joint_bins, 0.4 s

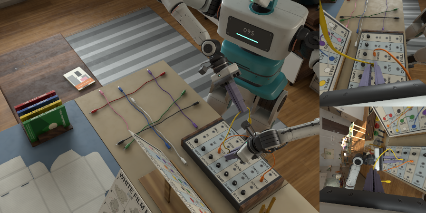R joints 124 18 -117 111 -96 14 -53, 436 154 326, 26 78 -57, -18 -55 -82, 2. L joints 67 50 -75 89 101 -70 -61, 492 170 99, -3 -50 -87, -100 6 0, 11. Torso joints 382. Base. Camera 1320 452 1325, -53 -41 -75, -62 79 0

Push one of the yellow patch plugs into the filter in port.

128 128 128 128 128 128 128 0 124 127 127 125 126 131 125 0 128 128 128 128
